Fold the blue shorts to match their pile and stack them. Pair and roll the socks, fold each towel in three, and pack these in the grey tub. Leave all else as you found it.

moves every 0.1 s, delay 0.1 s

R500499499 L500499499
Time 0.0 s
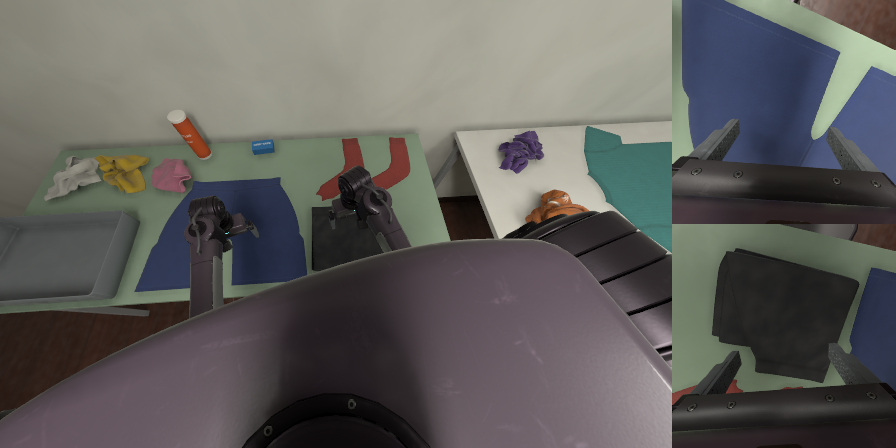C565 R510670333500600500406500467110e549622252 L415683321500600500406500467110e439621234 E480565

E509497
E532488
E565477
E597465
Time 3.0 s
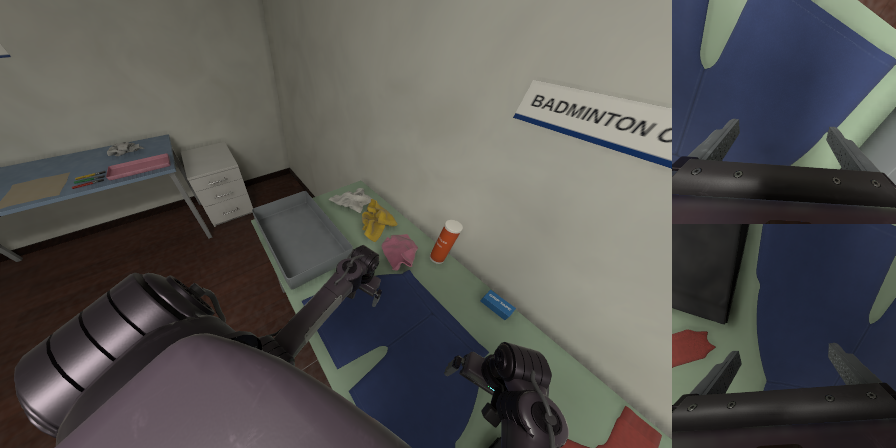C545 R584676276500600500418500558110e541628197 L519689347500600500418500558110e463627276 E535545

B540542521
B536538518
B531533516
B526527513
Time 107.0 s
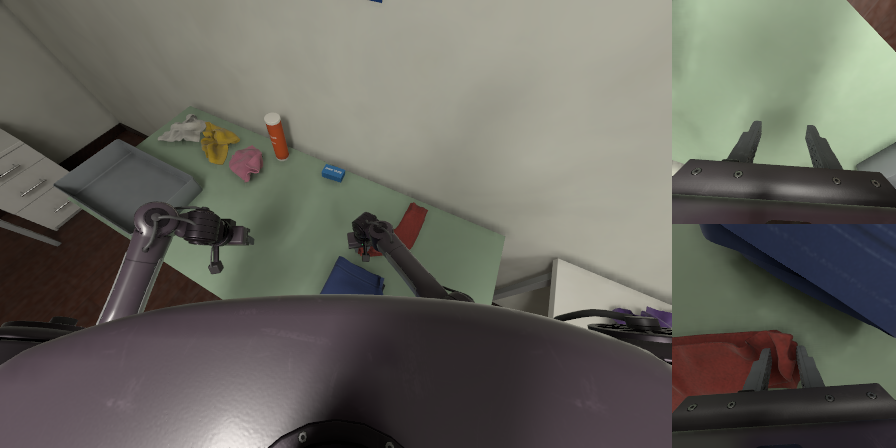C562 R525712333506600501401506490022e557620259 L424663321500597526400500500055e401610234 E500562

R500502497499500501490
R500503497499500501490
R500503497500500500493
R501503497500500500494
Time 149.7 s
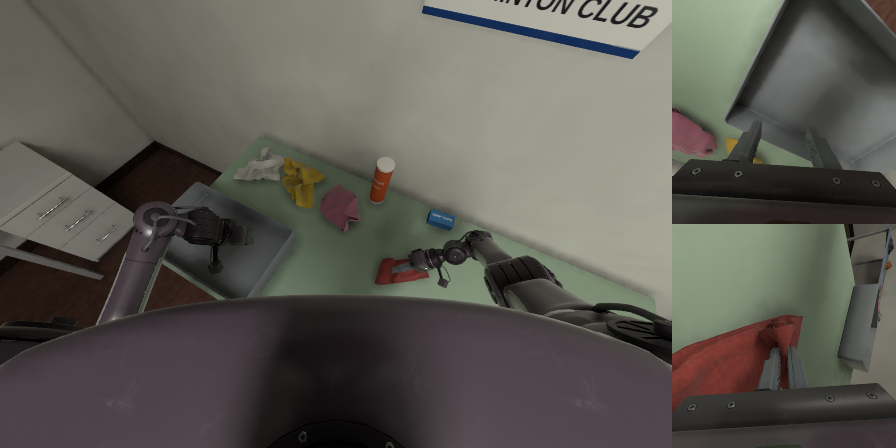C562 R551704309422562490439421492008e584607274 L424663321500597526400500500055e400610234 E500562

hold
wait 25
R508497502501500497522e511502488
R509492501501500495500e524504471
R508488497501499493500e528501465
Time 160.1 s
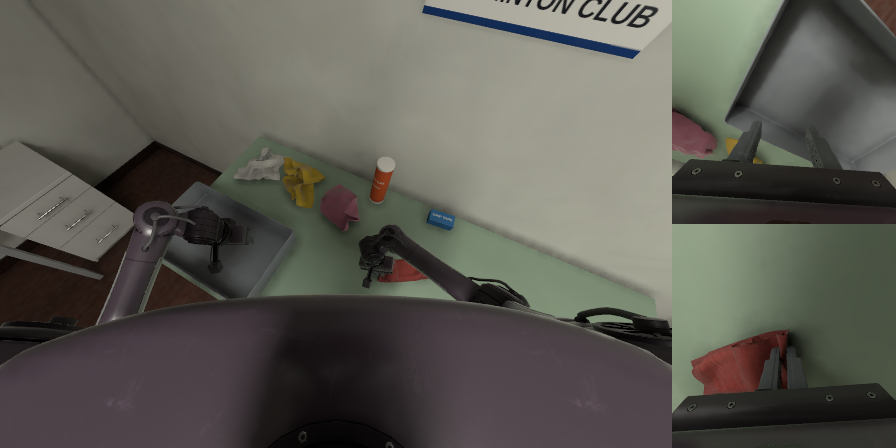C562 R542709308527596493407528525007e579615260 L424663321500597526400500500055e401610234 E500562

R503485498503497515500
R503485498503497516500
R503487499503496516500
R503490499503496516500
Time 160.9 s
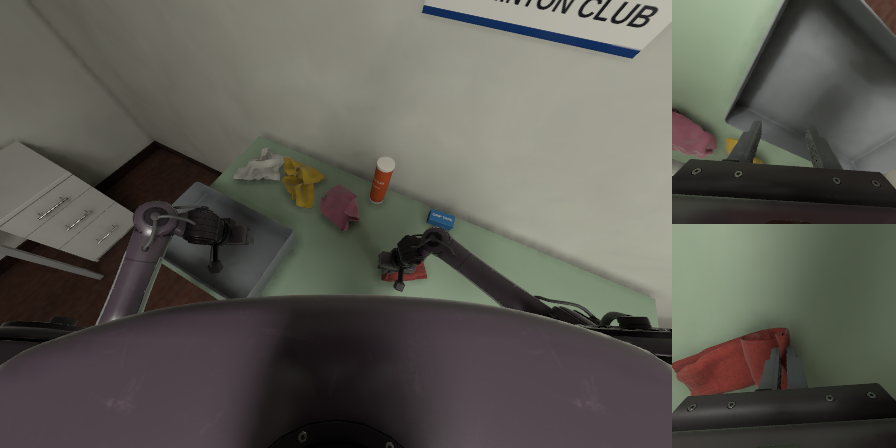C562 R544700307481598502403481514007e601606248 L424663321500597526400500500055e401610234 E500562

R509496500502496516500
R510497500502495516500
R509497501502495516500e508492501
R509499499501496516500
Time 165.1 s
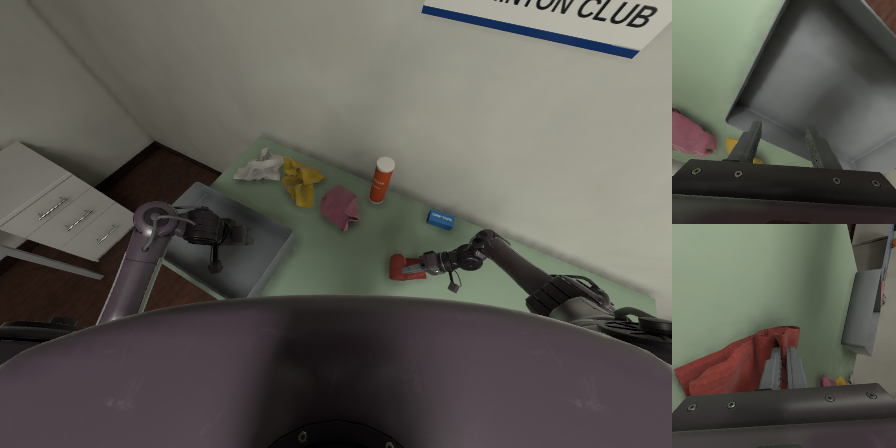C562 R560702308422563498437422499006e599603262 L424663321500597526400500500055e400610234 E500562

R500499499
R500499499500500500500
hold
R499499499
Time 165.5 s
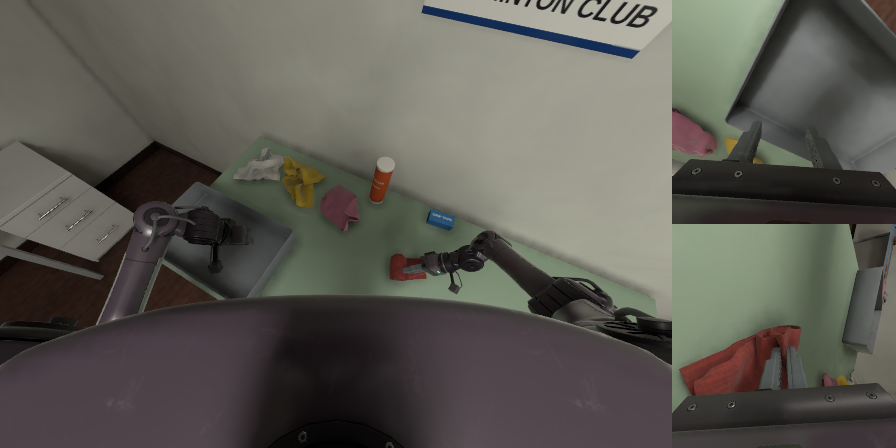C562 R561702308422563499437422499006e600603261 L424663321500597526400500500055e400610234 E500562

R500499498500500500524
R503496498500500498500
R507493499500500495500
R511490499500500491500
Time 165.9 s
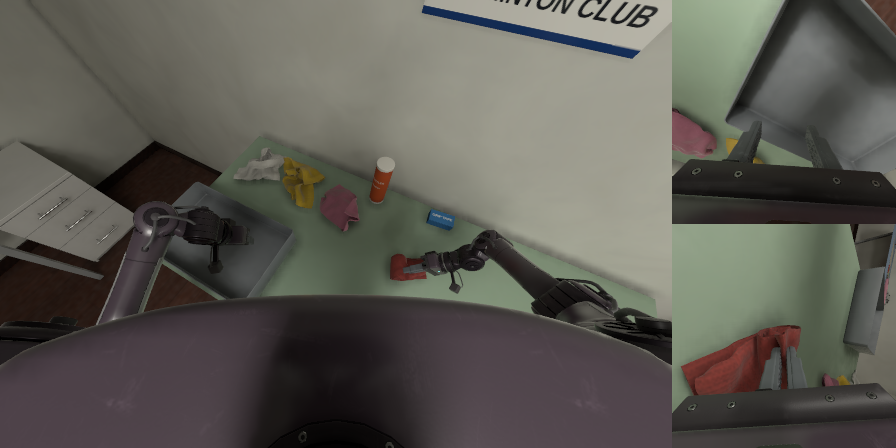C562 R562701308425566499434425499010e602602258 L424663321500597526400500500055e400610234 E500562

R512488499500500487500
R510487499501500485500
R506487499501500485500
R503488499500500485500
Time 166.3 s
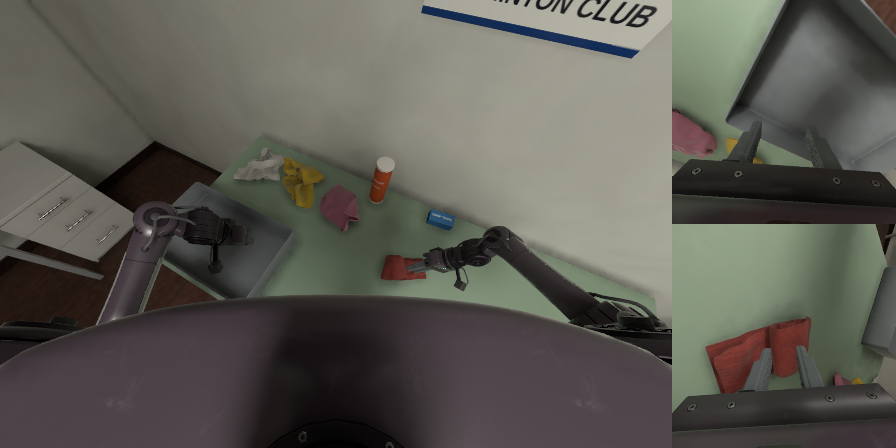C562 R566696308440580499420440499030e610597248 L424663321500597526400500500055e400610234 E500562

R501489500500500484500
R500491500501500484500
R499494499500501485500
R497496499500501485500
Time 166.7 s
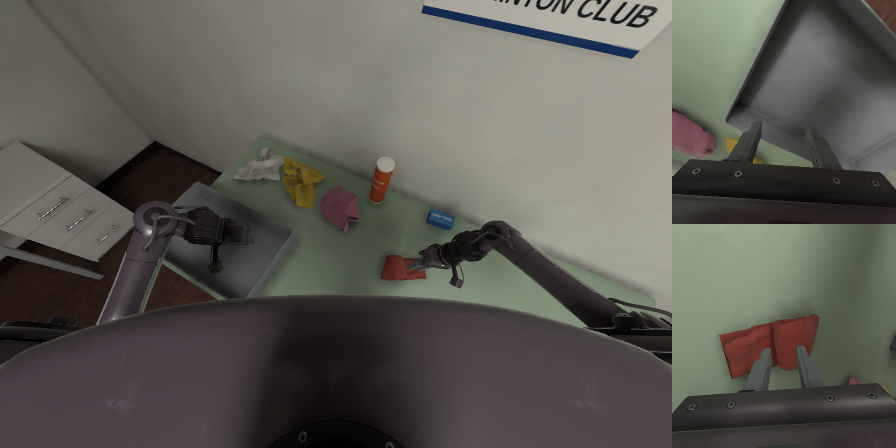C562 R567692308461592499408461500030e613594246 L424663321500597526400500500055e400610234 E500562

R495496499500501485500
R492496499500501485500
R490497499500501485500
R489497498500502485500
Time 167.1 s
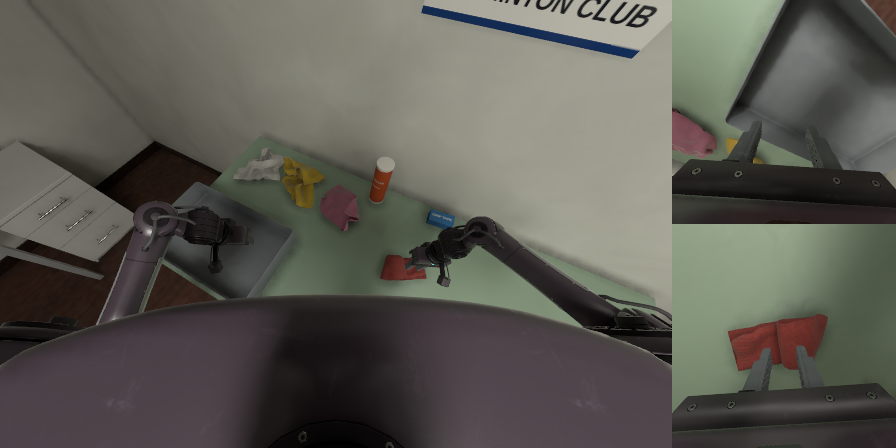C562 R564691308483599500401483501030e611596248 L424663321500597526400500500055e400610234 E500562

R487497498500502485500
R485498499499502485500
R484499499499502485500
R487499499500502488500
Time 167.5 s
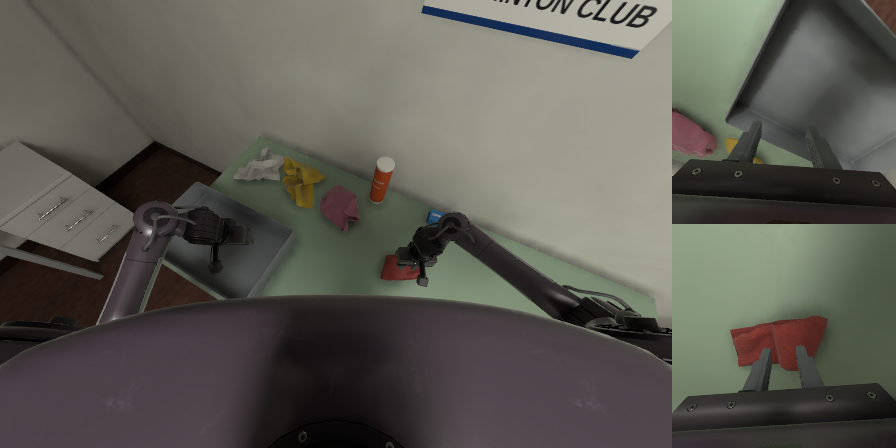C562 R557690308506600499400506504030e603603254 L424663321500597526400500500055e400610234 E500562

R491499499500501492500
R496499499500501496500
hold
R501500499
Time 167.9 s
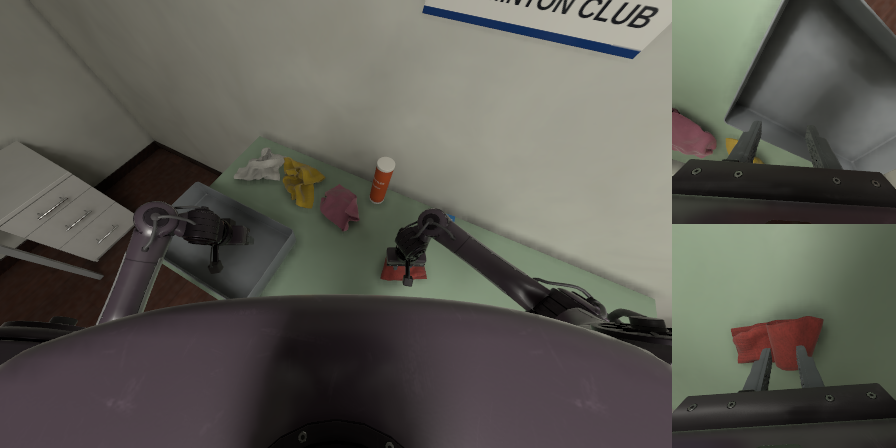C562 R555690308513599499401513506030e599605257 L424663321500597526400500500055e401610234 E500562

hold
hold
hold
R495502502500502498520
R489505505500504496500
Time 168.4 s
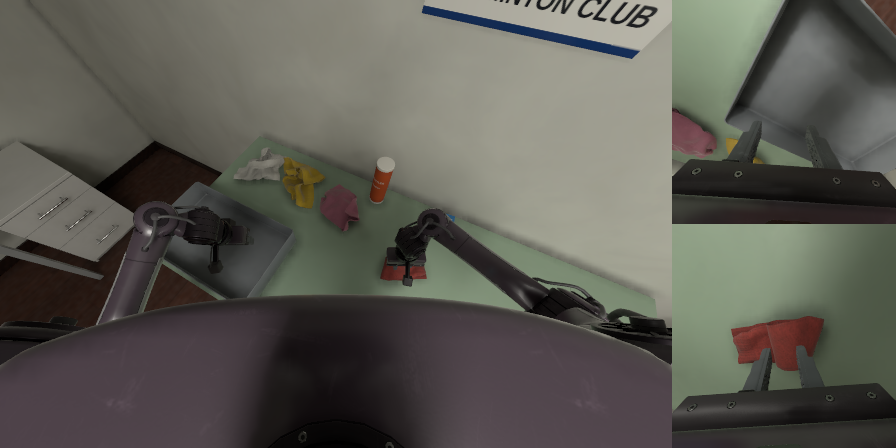C562 R555690308514599499401514507030e597606258 L424663321500597526400500500055e401610234 E500562

R484508507500506495500
R484511507499507495500
R486513506499506495500
R490514505500504495500
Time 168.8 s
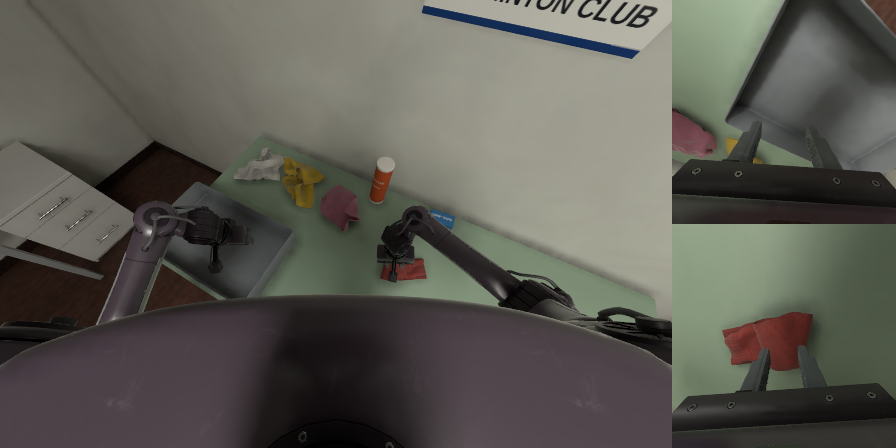C562 R549695311521598496403521515048e586610264 L424663321500597526400500500055e401610234 E500562

R495515502500503495500
R499517500499501496500
R502518499499500497500
R504519499500500497500
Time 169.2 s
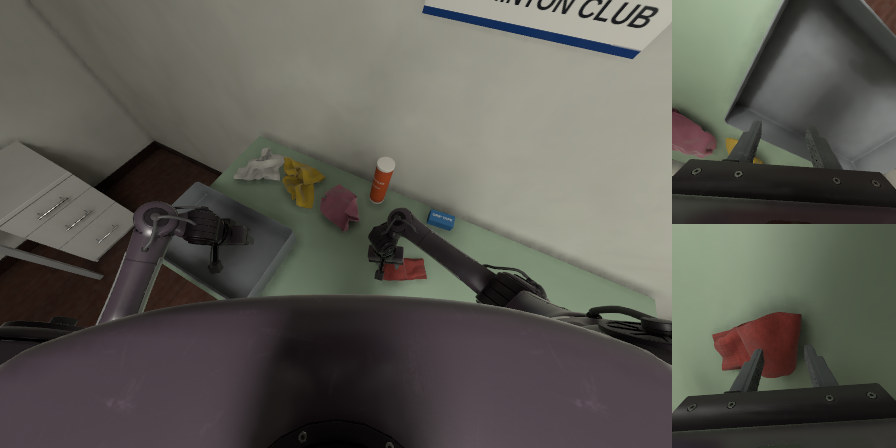C562 R547702313528596494406528518050e581612267 L424663321500597526400500500055e401610234 E500562

R504516498500500498500
R504511498500500499500
R503505499
hold
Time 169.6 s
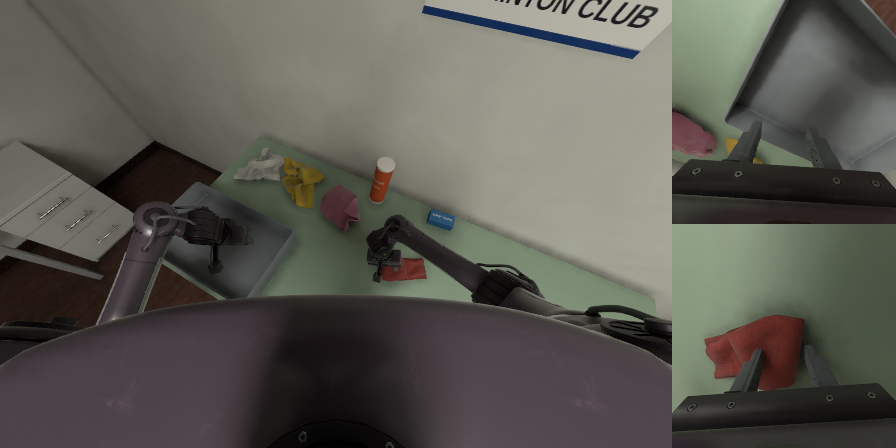C562 R548708312531595494407531518050e580612268 L424663321500597526400500500055e401610234 E500562

hold
R501500499
hold
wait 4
R501501499
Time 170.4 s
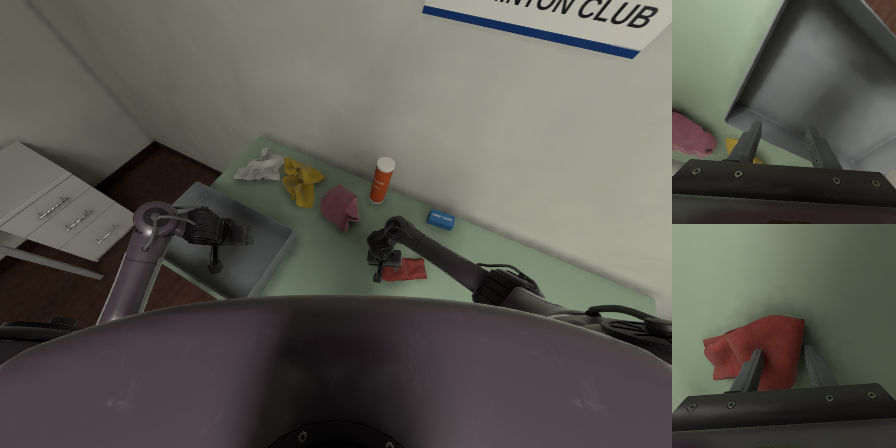C562 R548709312530595494407531518050e580612268 L424663321500597526400500500055e401610234 E500562

hold
hold
R501500499
R501501499
hold
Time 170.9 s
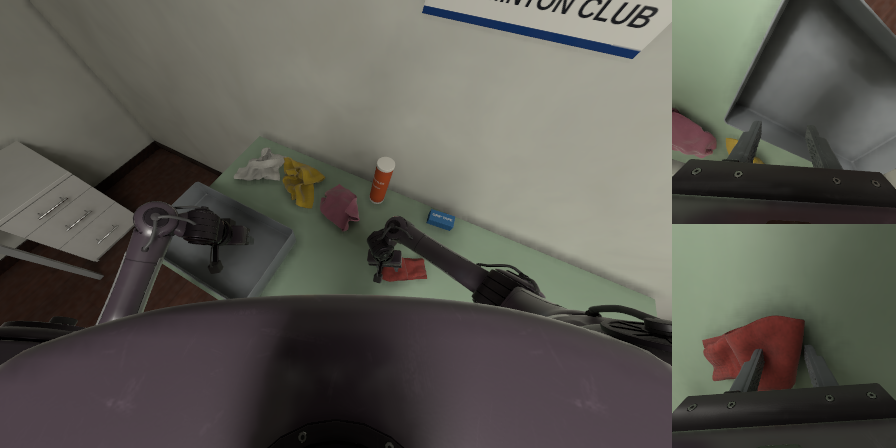C562 R549709312530595494407531518050e580611268 L424663321500597526400500500055e401610234 E500562

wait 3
R501500499500500500460
R501500499500500500460
R501499499500500500460
hold
R500500499501500500490
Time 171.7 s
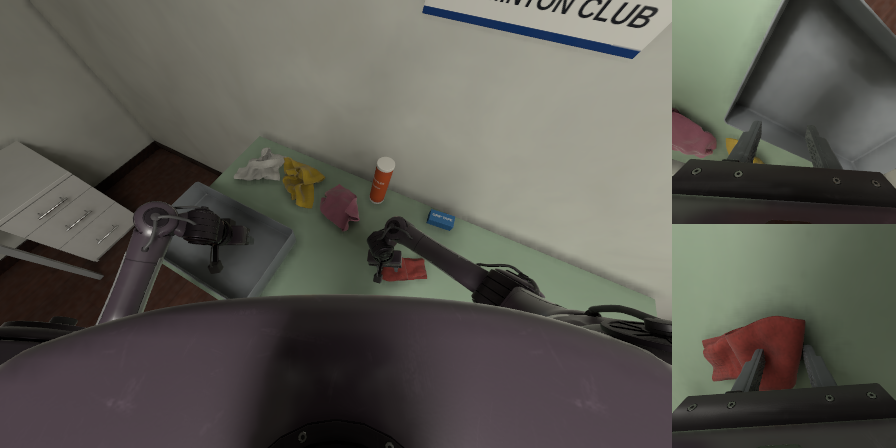C562 R549709312531595494407531518034e580611268 L424663321500597526400500500055e401610234 E500562

R500501499501500500490
R501501499500500500494
R501500499500500500494
R501500499500500500494
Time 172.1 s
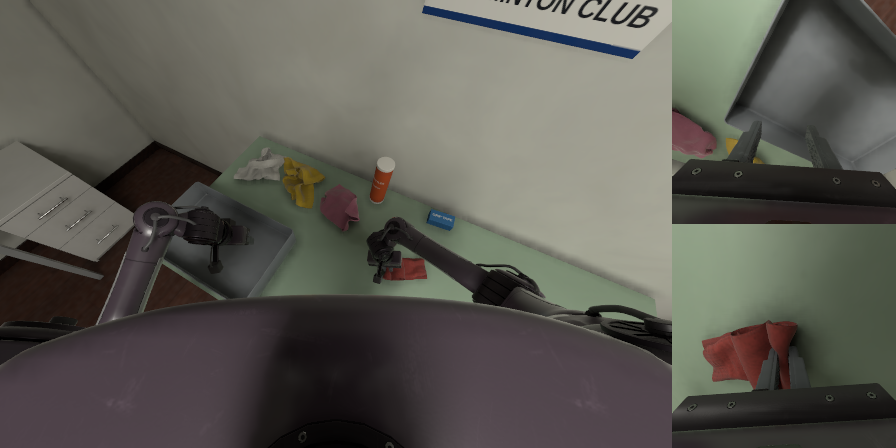C562 R549709312531595494407532518019e580612268 L424663321500597526400500500055e401610234 E500562

R501500499500500500490
R501501499500500501494
R501501499500500501495
R501501499500500500492
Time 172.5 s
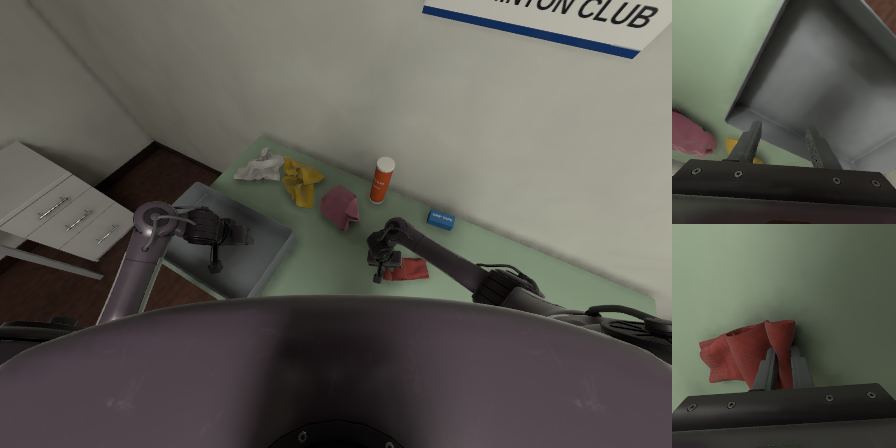C562 R549710312530595494407531518017e581611268 L424663321500597526400500500055e401610234 E500562

R501500499500500500494
R500501499
R501501499
hold
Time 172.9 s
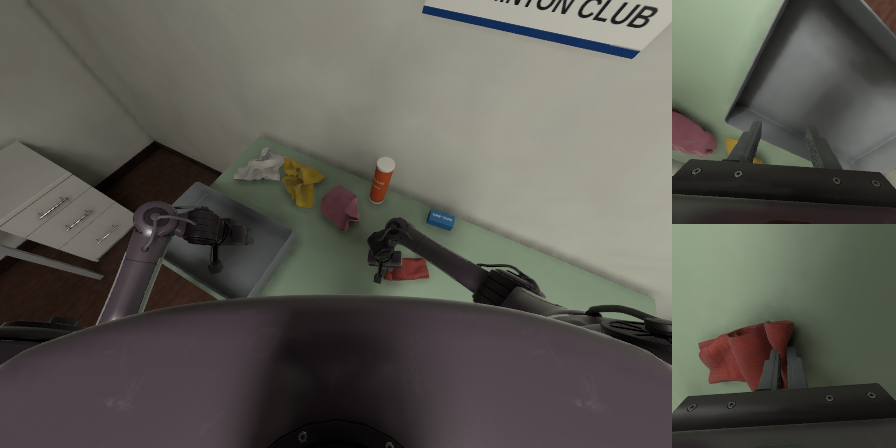C562 R549710312531595494407531518008e580611268 L424663321500597526400500500055e401610234 E500562

R501501499
hold
hold
R501501499
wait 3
R501502499
hold
R501501499
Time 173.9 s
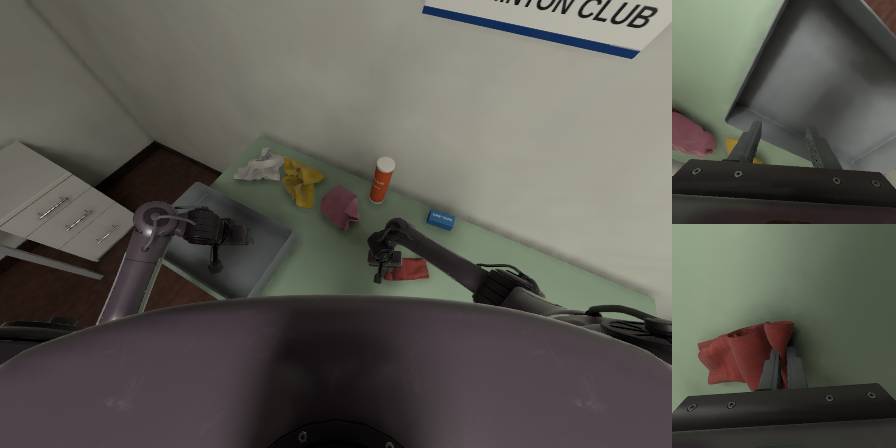C562 R549710312531595494407531518007e580611268 L424663321500597526400500500055e401610234 E500562

hold
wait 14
R501496499501500504500
R502491499502499508500
R503486499503499512500
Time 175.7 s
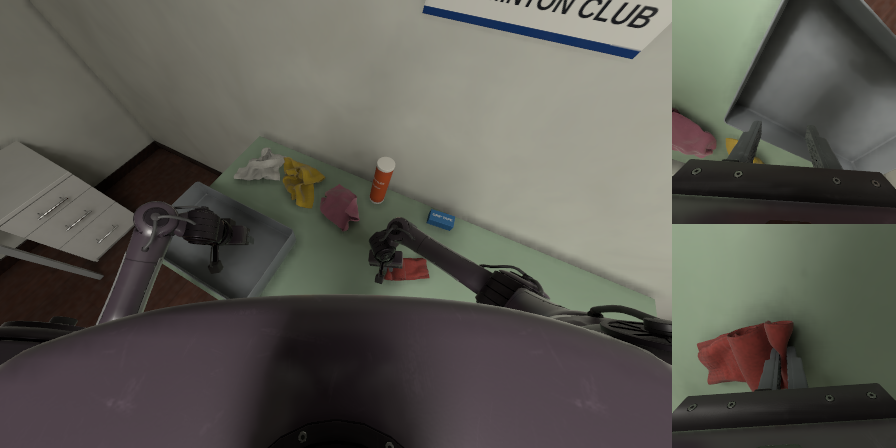C562 R549709312525597495405526518007e585611266 L424663321500597526400500500055e401610234 E500562

R503483498503499515500
R504483498503499516500
R504485498502498516500
R505488499502498516500
